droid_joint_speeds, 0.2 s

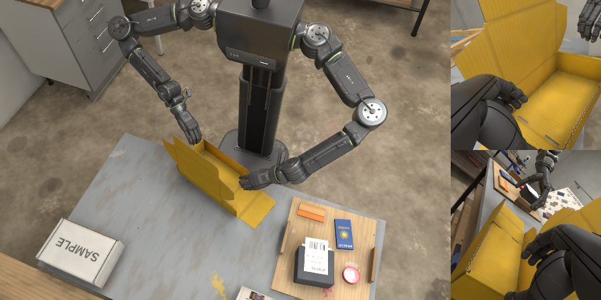R joints 64 69 -99 130 39 -23 18, 393 -130 994, 20 15 -97, 45 87 23, 44, tips 12 11 104, 17 68 105, 3 68 105, -10 68 102, -23 70 92. L joints 67 55 -93 95 121 -38 -24, 470 138 988, -35 -36 -86, -67 74 -4, 70, tips 13 2 105, 17 -81 105, 3 -80 105, -10 -81 102, -23 -81 89. Torso joints 856. Base. Camera 1042 275 2109, -49 -20 -85, -37 93 -1

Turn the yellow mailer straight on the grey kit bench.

[-0.28, 0.01, 0.33, 0.05, 0.58, -0.18, -0.85, 0.44, 0.000, 0.000, 0.000, 0.000, 0.000, 0.000, 0.000, 0.000, 0.000, 0.000, 0.000, 0.000, 0.000, 0.000, 0.000, 0.00, 0.00, 0.00, 0.00, 0.00, 0.00, 0.00, 0.13, 0.000, 0.000, 0.000, 0.000, 0.000, 0.000, 0.000, 0.000, 0.000, 0.000, 0.000, 0.000, 0.000, 0.000, 0.000, -0.001, 0.000, 0.000, 0.00]
